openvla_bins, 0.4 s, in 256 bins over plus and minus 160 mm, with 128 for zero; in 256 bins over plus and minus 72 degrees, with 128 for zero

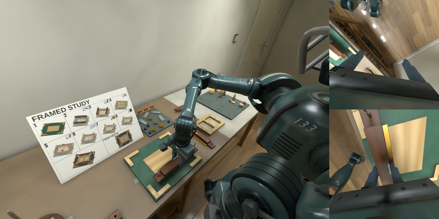R 59 226 657, -6 81 58, -67 -47 58, 33. L 107 262 294, -6 82 57, -11 56 -82, 110. Base. Camera 1432, 6 -82 -57

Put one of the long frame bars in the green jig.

127 143 128 127 128 128 48 128 128 128 128 128 128 255 128 128 128
